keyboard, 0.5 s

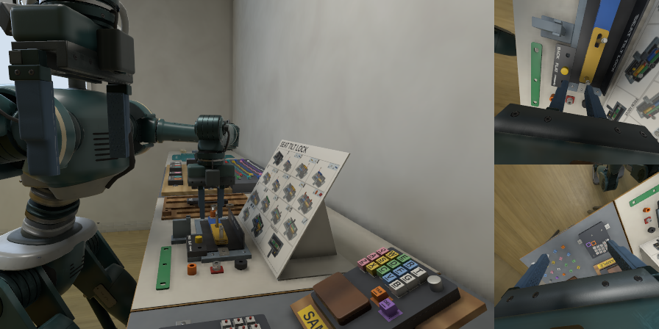R -157 34 304, 0 100 0, 9 0 100, 110. L -87 230 734, 0 100 -1, 97 0 23, 32. Base. Camera 332, 0 15 99, 100 -1 0

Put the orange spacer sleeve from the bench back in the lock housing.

L> a24 f22 s91
